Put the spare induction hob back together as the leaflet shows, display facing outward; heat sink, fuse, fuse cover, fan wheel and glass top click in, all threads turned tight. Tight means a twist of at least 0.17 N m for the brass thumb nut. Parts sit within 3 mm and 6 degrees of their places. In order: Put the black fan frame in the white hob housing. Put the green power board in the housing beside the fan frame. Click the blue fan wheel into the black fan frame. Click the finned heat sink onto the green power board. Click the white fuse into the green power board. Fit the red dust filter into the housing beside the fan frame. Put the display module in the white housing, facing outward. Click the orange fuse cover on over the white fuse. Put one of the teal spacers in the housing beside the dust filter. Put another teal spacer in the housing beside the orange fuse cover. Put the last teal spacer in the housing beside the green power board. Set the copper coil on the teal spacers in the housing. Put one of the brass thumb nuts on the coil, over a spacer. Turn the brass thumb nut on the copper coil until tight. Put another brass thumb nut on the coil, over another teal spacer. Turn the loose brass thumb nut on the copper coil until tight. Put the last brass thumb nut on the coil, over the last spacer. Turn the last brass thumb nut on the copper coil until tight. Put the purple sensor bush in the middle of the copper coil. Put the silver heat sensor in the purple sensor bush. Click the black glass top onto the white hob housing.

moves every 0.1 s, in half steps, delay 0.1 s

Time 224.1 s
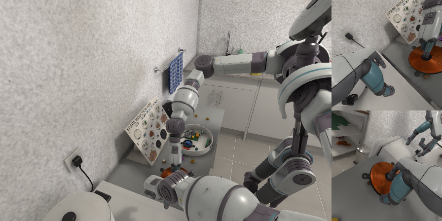C535 R505712410499600500482500402042t521517653i521602655m509556579e558607522 L482689355500600501577501436050t521490653i521394655m508446593e574584265

R534484592499492498500e544490579
R534482601500490500500e551492586
R538488606500490500500e561504588
R538490606500488500500e564506585
R535488607499490498500e567504581
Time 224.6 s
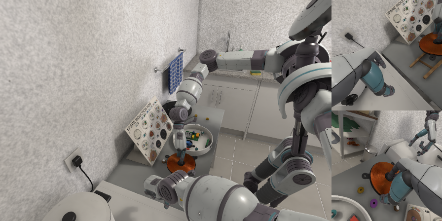C535 R514708434499600500491500400042t521517653i521602655m509556579e569605542 L482689355500600501577501436050t521490653i521394655m508446593e574584265

R537494607499490498500e568506574
R537496607499490498500e571504571
R537492607500490500500e573500565
R539496607499490498500e573502561
R539498607501488497500e573502556
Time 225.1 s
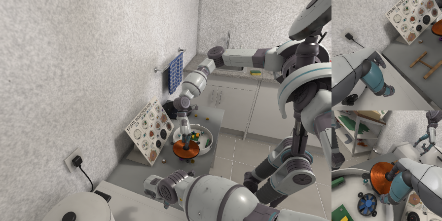C535 R523706462498600500500500400042t521517653i521602655m509556579e588605561 L482689355500600501577501436050t521490653i521394655m508446593e574584265

R540500605501488497500e570502551
R540502600499490498500e568500546
R536506591499492498500
R531508580502492499500
R524514561502494499500
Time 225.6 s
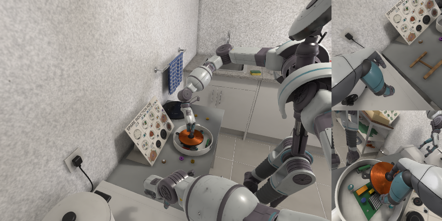C535 R532706485498600499508500400042t521517653i521602655m509556579e606605574 L482689355500600501577501436050t521490653i521394655m508446593e574584265

R516518543500496500500
R508520521499496498500e505506502
R503520507
R499512498
hold
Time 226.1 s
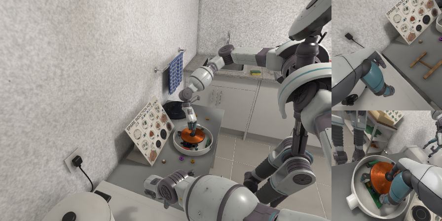C535 R536712495499600500512500401042t521517653i521602655m509556579e611607577 L482689355500600501577500436050t521490653i521394655m508446593e574584265

R500498500
hold
hold
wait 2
R501500497
R503502496501500497500
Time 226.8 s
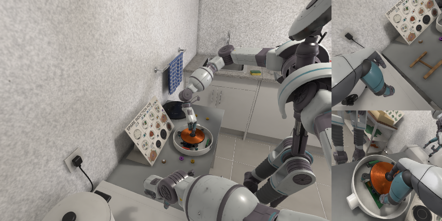C535 R536712495499600500512500401042t521517653i521602655m509556579e611608577 L482689355500600501577500436050t521490653i521394655m508446593e574584265

R505506496
R501504497
R501504497
R499502498
R500502500
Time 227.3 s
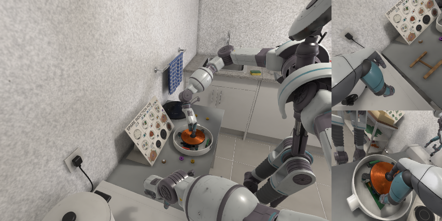C535 R537714494500600501512501401042t521517653i521602655m509556579e610608576 L482689355500600501577500436050t521490653i521394655m508446593e574584265

R500502500
R500504500
R500508500
R500508500
R500506500
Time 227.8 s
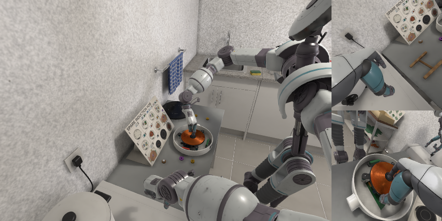C535 R536715494500600501512501401042t521517653i521602655m509556579e610609576 L482689355500600501577500436050t521490653i521394655m508446593e574584265

R500504500
R502504499
R502506499
R500506500
R500506500
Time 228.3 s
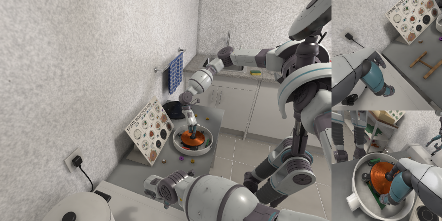C535 R537717494500600501512501401042t521517653i521602655m509556579e610611575 L482689355500600501577500436050t521490653i521394655m508446593e574584265

R500508500
R500498500
hold
hold
hold
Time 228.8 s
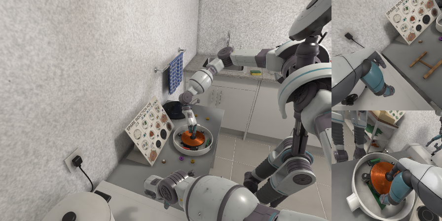C535 R536717494500600501512501401042t521517653i521602654m509556579e610611575 L482690355500600501577500436050t521490653i521394655m508446593e574584265

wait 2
R500500500500500500500t501520497i503480498
R500498500t500505500i500495500
Rt500499500i500501500
hold
Rt500499500
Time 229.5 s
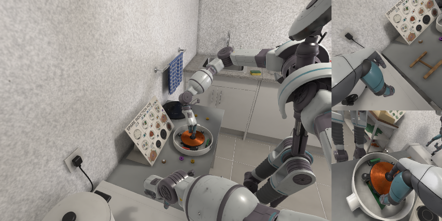C535 R536717494500600502512502401043t521516653i521603655m509556579e610611575 L482689355500600501577500436050t521490653i521394655m508446593e574584265

Ri500501500
Rt500497500i500503500
Rt500494500i500505500m500499505
R500498500i500503500m500500507
R500494500t500497500m500500507
R500478500t501500500m500500507
R500464500t500501500i501502500m500499506
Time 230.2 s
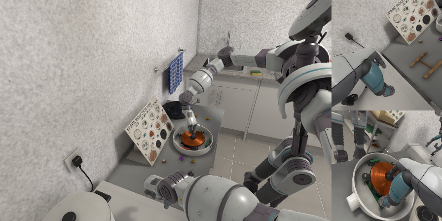C535 R536716494500600501512501401052t521509653i521608655m509555586e610611575 L482689355500600501577500436050t521490653i521394655m508446593e574584265

R500458500i501500500m500499505
R500464500i500498500e505478506
R500478500e502484504
Ri500498500
hold
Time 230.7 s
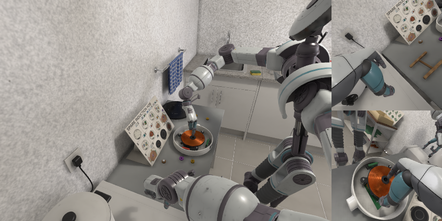C535 R536708494500600501512501401051t521510653i521607655m509554592e612606577 L482689355500600501577501436050t521490653i521394655m508446593e574584265

hold
hold
hold
Re505510502
Re514528502
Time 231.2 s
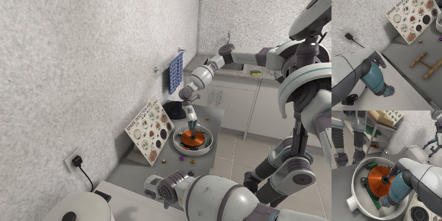C535 R537708494500600501512501401050t521510653i521606655m509554592e611606577 L482689355500600501577500436050t521490653i521394655m508446593e574584265

R500500500e523544502
Re526550499
R499500498e525552497
Re524552495
Re522552496
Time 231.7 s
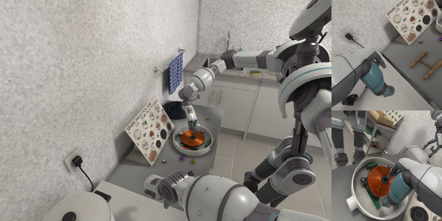C535 R536708494500600501512501401050t521510653i521606655m509554592e616616577 L482689355500600501577501436050t521490653i521394655m508446593e574584265

Re523550493
Re523550492
Re522550490
Re521552488
Re520552486
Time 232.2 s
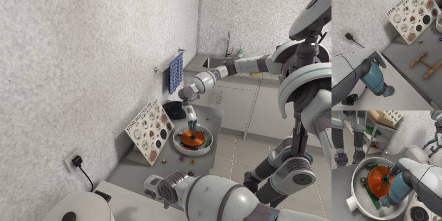C535 R537708494500600501512501401050t521510653i521606655m509554592e622629575 L482689355500600501577500436050t521490653i521394655m508446593e574584265

R497498499e520550482
Re517550481
hold
hold
hold
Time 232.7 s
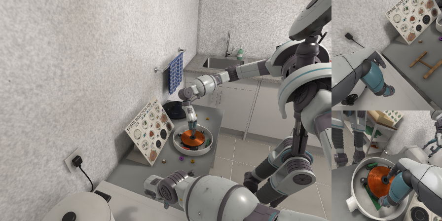C535 R537708494500600501512501401050t521510653i521606655m509554592e626641571 L482689355500600501577500436050t521490653i521394655m508446593e574584265

hold
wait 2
Rt500499500i500502500
Rt500493501i500508501
Rt500484500i500516500
Rt500480499i500517499
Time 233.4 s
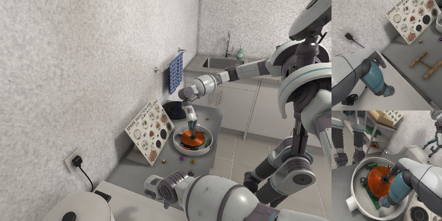C535 R536708494500600501512501401058t521505654i521613655m509554592e626641571 L482689355500600501577500436050t521490653i521394655m508446593e574584265

Rt500485498i500513498
hold
hold
hold
R506502508500502500500i500499500
R513502518t500503501i500496501
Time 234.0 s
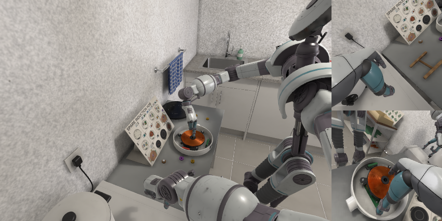C535 R536708494500600501512501401084t521487652i521627654m509554592e626641571 L482689355500600501577500436050t521490653i521394655m508446593e574584265

R522504532500502500500t500507502i500494501
R528506542500502500500t500510501i500494499
R536508554500504500500t500511501i500494499
R540510556498504501500t500510499i500495498
R543510559500504500500t500509499i500494499
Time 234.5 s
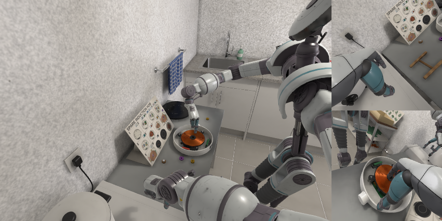C535 R542709503500600501510501401066t521498654i522614655m509554592e635639575 L482689355500600501577501436050t521490653i521394655m508446593e574584265

R541510560500504500500t500509500i500492500
R541508560500506500500t500508499i500491495
R541510560t501509494i501490490
R541510560499504498500t502511486i502491485
R541510560499504498500t502510484i502491486
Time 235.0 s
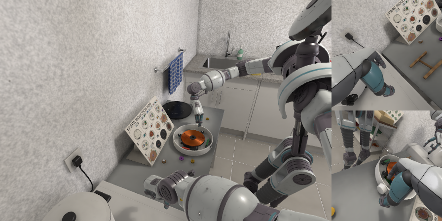C535 R552711516499600501506501400047t521511653i522602651m509554592e650635580 L482689355500600501577501436050t521490653i521394655m508446593e574584265

R541508560500504500500t501506487i502491491e547472516
R541508560500504500500t501506493i501496497
R541508560500506500500t500505497i500497499
R541510560i500497500
R541510560502504499500
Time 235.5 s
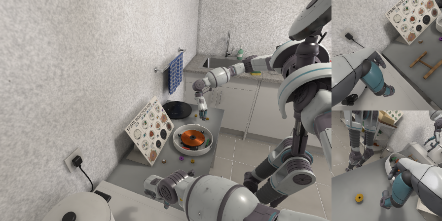C535 R564714533499600500502500400025t524526634i525589635m509554592e663629584 L482689355500600501577501436050t521490653i521394655m508446593e574584265

R541510560501504497500t500502500
R538508557500504500500t501500500
R534508550500504500500t501503499i501497499m500500499
R528506542t500501500i500500499m500500501
R522506534500502500500t500501500i500499500m500500501
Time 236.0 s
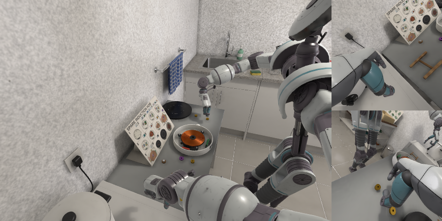C535 R574716548499600500498500400021t524528633i525585635m509554592e673623585 L482689355500600501577501436050t521490653i521394655m508446593e574584265

R517504523t500501500i500501500
R511504515i500501501
R503500507
hold
hold
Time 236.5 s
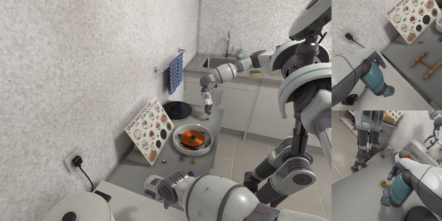C535 R578717554499600500497500400019t524530633i525586635m509554593e677621586 L482689355500600501577501436050t521490653i521394655m508446593e574584265

hold
hold
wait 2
R498510481e494500501
R496522464
R496534458499500498500
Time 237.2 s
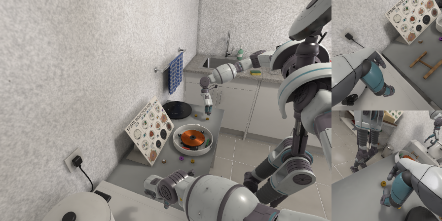C535 R577718551499600500497500400019t524530633i525586635m509554593e676621586 L482689355500600501577500436050t521490653i521394655m508446593e574584265

R495540465
R497544479
R501542493
R502534499
R500522500
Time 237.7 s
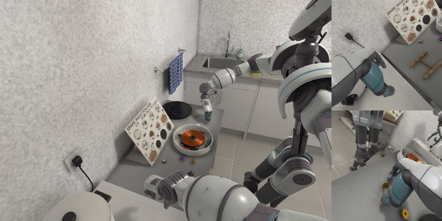C535 R577728545500600500497500400019t524530633i525586635m509554593e673627584 L482689355500600501577500436050t521490653i521394655m508446593e574584265

R500510500
hold
R500500500
hold
Rt500501500i500498500
Rt500505500i501495500
Ri501495500
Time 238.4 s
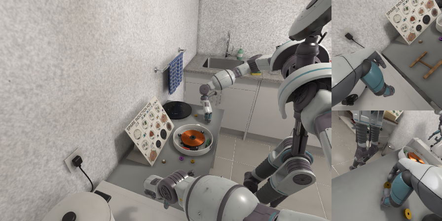C535 R577730546500600500497500400019t524531633i525585635m509554593e672629584 L482689355500600501577500436050t521490653i521394655m508446593e574584265

Ri501495500
Ri500495500
Rt499502500i500495500
Rt500502500i500498500
Rt500499500i500499499m500500499
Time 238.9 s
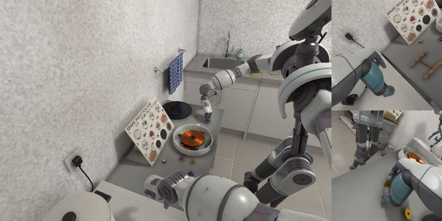C535 R577730545500600500497500400010t524535633i526578636m509554593e672629584 L482689355500600501577500436050t521490653i521394655m508446593e574584265

Rt500501499i500497498m500500496
Rt501502498i501496498
Rt501504499i501496499m500500496
Rt500504499m500500496
Rm500500496
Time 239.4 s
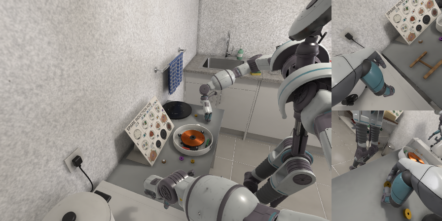C535 R577730546500600500497500400009t525536633i527577635m509554589e672629584 L482689355500600501577500436050t521490653i521394655m508446593e574584265

Rt500504499i500495499m500500496
Rm500500496
hold
R500496500i501496498m500500496
R500492500
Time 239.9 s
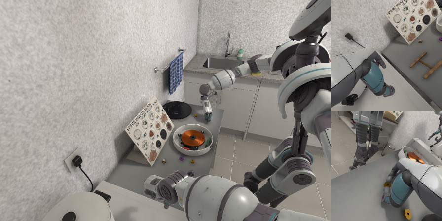C535 R577730545500600500497500400009t524536633i526576636m509554583e672629584 L482689355500600501577501436050t521490653i521394655m508446593e574584265

R500486500
R500482500m500501498
R500470500
R499460498
R497456493
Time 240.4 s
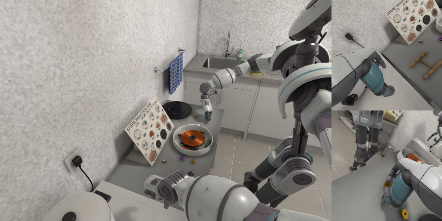C535 R577726545500600500497500400009t524536633i527576636m509555579e673627584 L482689355500600501577500436050t521490653i521394655m508446593e574584265

R494460483
R486468460500498500500e488494503
R476476440500496500500e475506498
R468482418498494501500e460520494
R462484405498492501500
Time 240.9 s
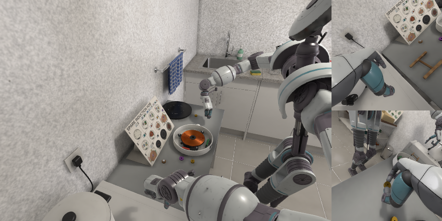C535 R574717538500600500498500400009t524536633i527576636m509555578e672624585 L482689355500600501577500436050t521490653i521394655m508446593e574584265

R460486400498492501500
R455484400498494501500
R455486404498494501500
R459488407e434532482
R465490417498496501500
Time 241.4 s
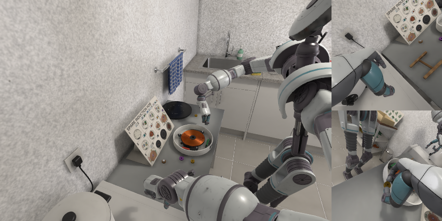C535 R563713513499600499505499400009t524536633i527576636m509555578e658634581 L482689355500600501577500436050t521490653i521394655m508446593e574584265

R472490431498496501500
R483498449
R488508464
R496518482
R499518494
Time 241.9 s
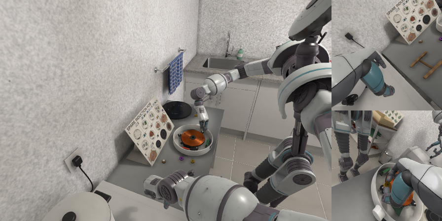C535 R557712498500600499507499400009t524536633i527576636m509555578e647640577 L481689355500600501577500436050t521490653i521394655m508446593e574584265

R500514500501498502500
hold
R500500500
hold
hold
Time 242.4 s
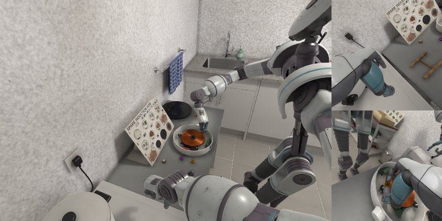C535 R557715496499600499508499400009t524536633i527576636m509555578e646641577 L482689355500600501577500436050t521490653i521394655m508446593e574584265

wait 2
R501502502
R501506502502500499500
R501510502504500498500
R501510502504500498500
R501508502
R500504500
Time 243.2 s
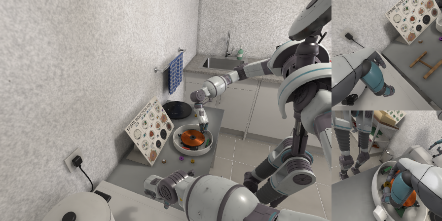C535 R557717497500600501508501400009t524536633i527576636m509555578e646642576 L482689355500600501577500436050t521490653i521394655m508446593e574584265

R500502500t501505498
R500502500
R500504500
hold
R498502501
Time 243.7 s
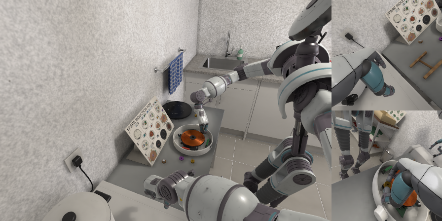C535 R557718497500600501508501400009t524536633i527576636m509555578e646642576 L482689355500600501577500436050t521490653i521394655m508446593e574584265

R500504500
R500508500
R500510500
R500508500
R500500500
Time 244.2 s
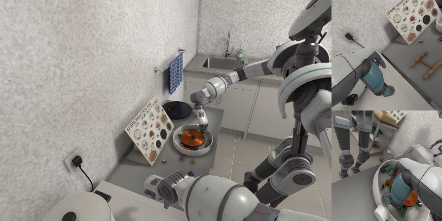C535 R557719497500600501508501400009t524536633i527576635m509555578e645643576 L482689355500600501577500436050t521490653i521394655m508446593e574584265

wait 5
Rt501504499
R500500500t501502499i500498499
R500498500t500500499i500499500
Rt500499500i500501500
hold
Rt500499500i500501500
Rt500498500i500502500
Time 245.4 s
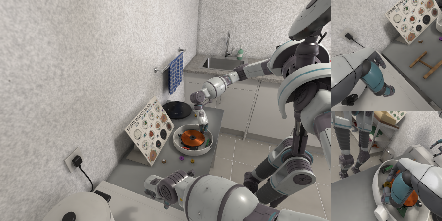C535 R557719497500600501508501400011t525535633i526578636m509555578e646643576 L482689355500600501577500436050t521490653i521394655m508446593e574584265

R500498500498504501500t500495500i500505500
R501496502496508502500
Rt500499500i499504499m500499506
Rt500502500m500499507
Rm500501509
Rm500500508
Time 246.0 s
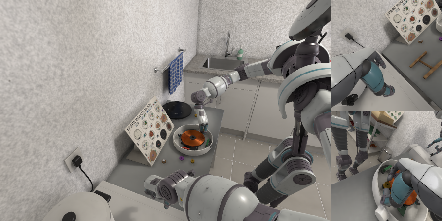C535 R557718497499600499505500400017t524531633i526584635m509554583e647642576 L482689355500600501577501436050t521490653i521394655m508446593e574584265

R500500500500502500500t500501500i500499500m500500507
R500500500500508500500t500505500i501496500
R500500500500512500500
R502500499500510500500i501496500
Rt500497500i500496500
